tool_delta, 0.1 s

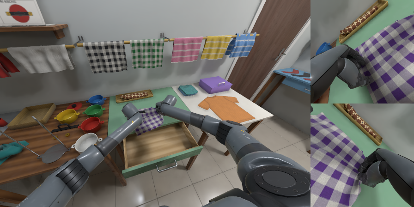R 32 613 613, -3 100 1, -40 -2 91, 0, tips 18 42 121, 24 57 124, 6 54 122, -14 43 57. L -166 602 524, 0 100 -2, 38 -1 -92, 34, tips 17 -22 124, 26 -72 124, 6 -72 124, -13 -40 67. Base. Head -17 40. Camera 1408, 0 64 77, 100 0 0

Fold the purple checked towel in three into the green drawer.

R500499505501500500500t502518492i499490496m500493497r500499501 L500499506500500500499t500501500i500500500m500500500r500500500 B500500500
